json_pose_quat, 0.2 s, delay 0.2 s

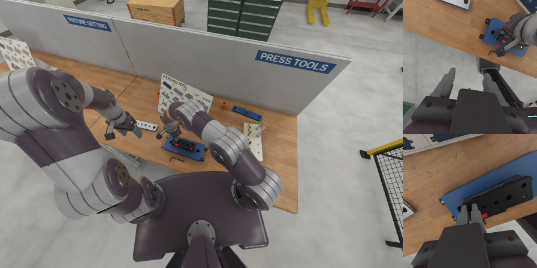R 444 129 88, 0 0 -100, -64 -77 0, 12. L 359 296 314, 1 0 -100, -25 -97 -1, 66. Base. Camera 10 -3 866, 50 -5 -86, -9 -100 0
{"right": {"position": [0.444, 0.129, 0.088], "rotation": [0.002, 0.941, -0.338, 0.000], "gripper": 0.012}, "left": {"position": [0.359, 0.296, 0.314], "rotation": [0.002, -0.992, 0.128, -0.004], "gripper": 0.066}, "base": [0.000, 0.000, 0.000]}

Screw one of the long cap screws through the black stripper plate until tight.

{"right": {"position": [0.445, 0.128, 0.088], "rotation": [0.002, 0.724, -0.689, 0.002], "gripper": 0.000}, "left": {"rotation": [0.003, -0.992, 0.128, -0.003]}}
